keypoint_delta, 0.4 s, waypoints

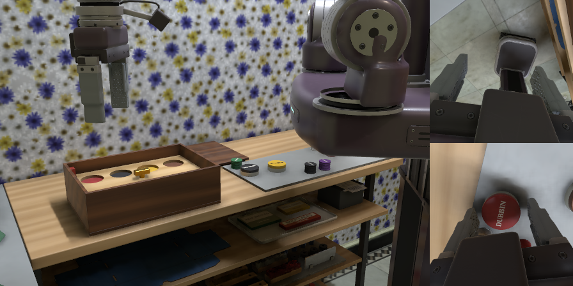R 411 446 1483, 6 99 11, 87 0 -50, 72. L -169 145 670, 0 100 0, 15 0 99, 94. Camera 484, 0 29 96, 100 1 0

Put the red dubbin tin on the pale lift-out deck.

R499505500501499500501499500 L500500500500500499500500499
